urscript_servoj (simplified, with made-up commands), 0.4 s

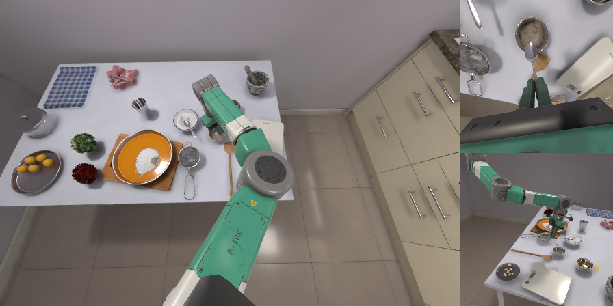R joints 4 72 -93 70 70 -92 171, 497 270 156, -1 -21 -98, 97 -23 4, 8. Torso joints 240. Camera 245 33 768, 29 22 -93, 60 -80 0
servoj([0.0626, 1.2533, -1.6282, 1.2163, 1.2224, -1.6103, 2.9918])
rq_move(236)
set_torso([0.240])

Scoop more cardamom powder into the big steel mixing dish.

servoj([0.0598, 1.2328, -1.6322, 1.1737, 1.2018, -1.5786, 2.9697])
rq_move(243)
